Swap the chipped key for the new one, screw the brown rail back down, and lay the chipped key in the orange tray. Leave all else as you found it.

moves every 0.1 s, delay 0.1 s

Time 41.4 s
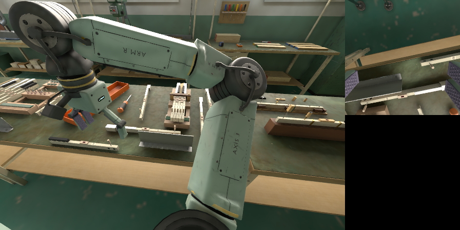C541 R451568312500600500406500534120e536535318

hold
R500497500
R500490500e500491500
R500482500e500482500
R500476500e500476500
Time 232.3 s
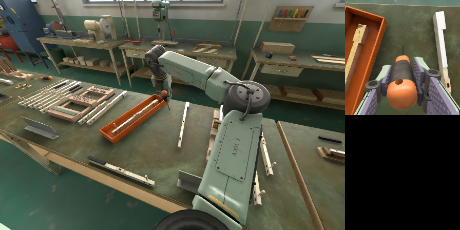C541 R490596401510594531595500469033e548550320

R493514477493500502500
R493516478493500502500
R494517479493500502500
R494518479494500502500
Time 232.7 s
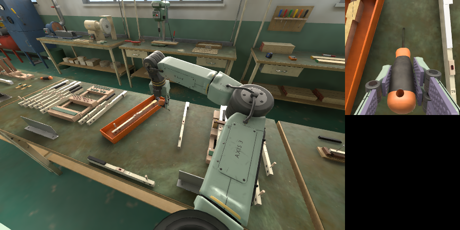C541 R487602392507597523595500470032e550552319

R495520480494500502500
R494521482494500502500
R494521484494500502500
R495522485494500502500
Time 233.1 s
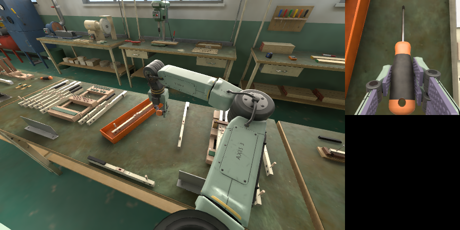C541 R484611384504599515595500470031e552556319

R496523487494500502500
R497525489494500502500
R497526490493500502500
R497525492494500502500
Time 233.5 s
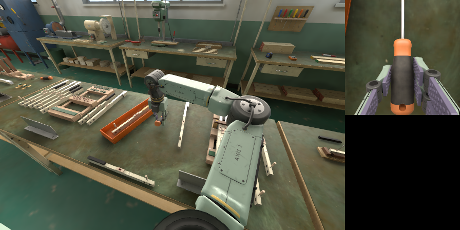C541 R483621378502600506595500469031e554561320

R498524494495500501500
R499515496497500501500
R499506499
R500500500
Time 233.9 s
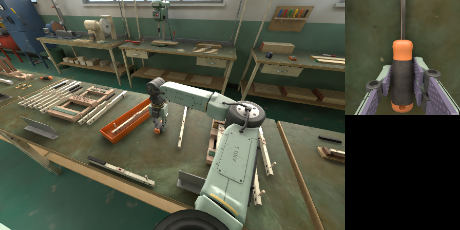C541 R482629376500600500595500469031e554566321

hold
R500500500500500500515
hold
hold
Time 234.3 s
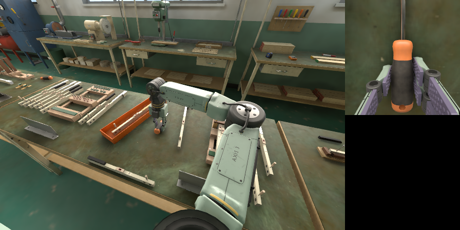C541 R482629376500600500595500469033e554566321

hold
hold
hold
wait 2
R500482500500500500540
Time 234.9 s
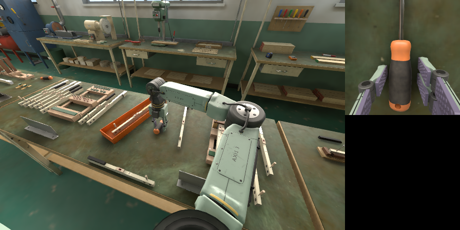C541 R482629376500600500595500469046e554566321

R500463500500500500540
R500453500500500500540e497481498
R500455500500499500539
R500457500
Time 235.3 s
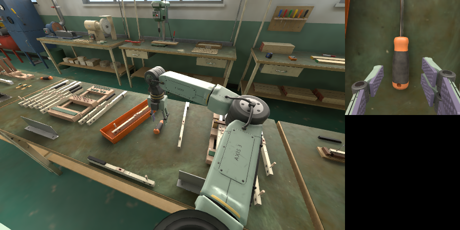C541 R482614376500600500595500470062e553561320

R500456500
R500456500
R500459500
R500475500
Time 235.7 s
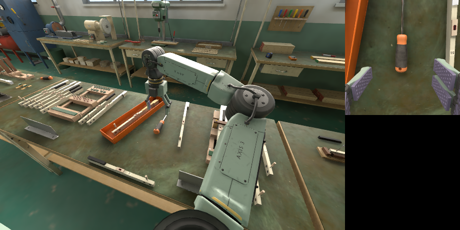C541 R482596376500600501595501470090e551552319

R500490500
hold
hold
hold
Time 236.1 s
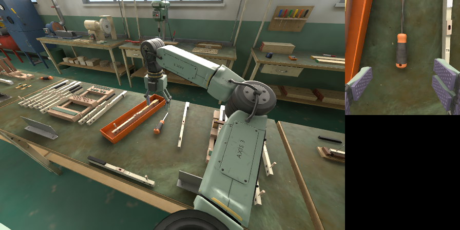C541 R482591376500600500595500470090e549549318

hold
hold
hold
hold
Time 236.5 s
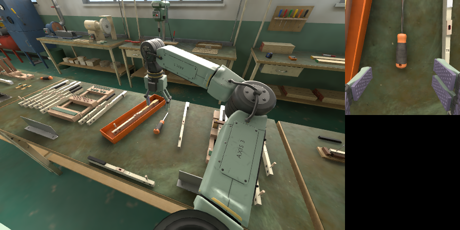C541 R482592376500600500595500470090e549549318

hold
hold
hold
hold
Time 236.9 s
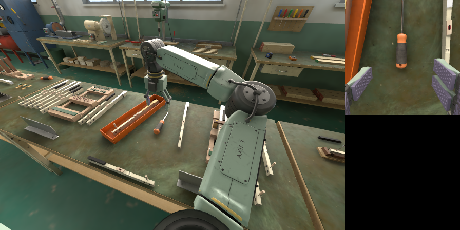C541 R482592376500600500595500470090e549549319

done
